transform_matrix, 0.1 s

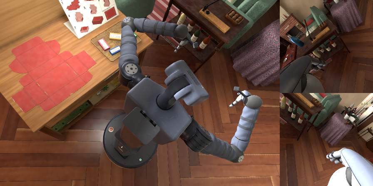R 525 -316 989, 0 0 -100, 100 0 0, 96, tips 15 -12 123, 21 106 124, 4 106 125, -13 107 122, -28 104 102. L 511 175 1054, 0 0 -100, -100 0 0, 96, tips 15 12 123, 21 -106 124, 4 -106 125, -13 -107 122, -28 -104 102. Base. Camera -282 -12 1917, 37 15 -91, 68 -71 16
right matrix: 0.000 1.000 0.001 0.525 1.000 0.000 0.001 -0.316 0.001 0.001 -1.000 0.989; gripper: 0.096; thumb: 0.015 -0.012 0.123; index: 0.021 0.106 0.124; middle: 0.004 0.106 0.125; ring: -0.013 0.107 0.122; little: -0.028 0.104 0.102
left matrix: 0.000 -1.000 0.000 0.511 -1.000 0.000 0.001 0.175 -0.001 0.000 -1.000 1.054; gripper: 0.096; thumb: 0.015 0.012 0.123; index: 0.021 -0.106 0.124; middle: 0.004 -0.106 0.125; ring: -0.013 -0.107 0.122; little: -0.028 -0.104 0.102
base: 0.000 0.000 0.000

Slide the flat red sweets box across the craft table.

right matrix: 0.000 1.000 0.000 0.526 1.000 0.000 0.000 -0.315 0.000 0.000 -1.000 0.988
left matrix: 0.001 -1.000 0.000 0.512 -1.000 -0.001 0.000 0.176 0.000 0.000 -1.000 1.053
base: 0.000 0.000 0.037
